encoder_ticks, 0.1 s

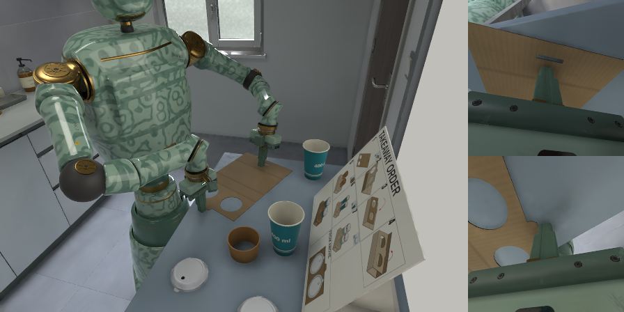R joints 71 27 -97 111 93 -98 121, 354 -80 12, 0 0 -100, -7 -100 0, 0. L joints 35 54 -51 114 95 -95 -18, 376 232 16, -1 -25 -97, 100 -7 1, 0. Torso joints 371. Base. Camera 880 -554 628, -53 66 -53, 80 60 -5
2855,2358,942,3309,3106,933,3423,0,2447,2668,1468,3344,3127,972,1838,0,371,0,0,2048

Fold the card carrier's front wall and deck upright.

2853,2346,943,3297,3107,936,3420,0,2440,2660,1468,3332,3120,983,1825,0,370,0,0,2048
